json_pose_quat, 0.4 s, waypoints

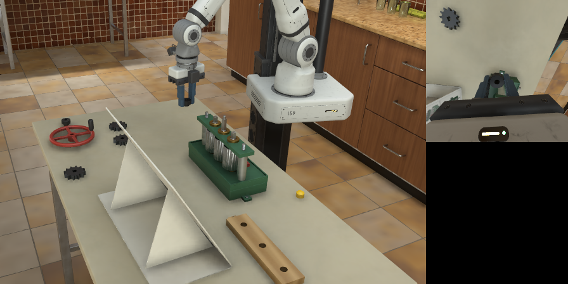R 239 -436 169, -1 0 -100, -49 87 0, 31. Base. Camera 1653 -665 776, -86 20 -47, 20 98 4
{"arm": {"position": [0.239, -0.436, 0.169], "rotation": [0.002, 0.255, -0.967, -0.002], "gripper": 0.031}, "base": [0.000, 0.000, 0.000]}

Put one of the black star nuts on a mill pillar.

{"arm": {"position": [0.306, -0.389, 0.195], "rotation": [0.000, 0.297, -0.955, -0.001], "gripper": 0.000}}
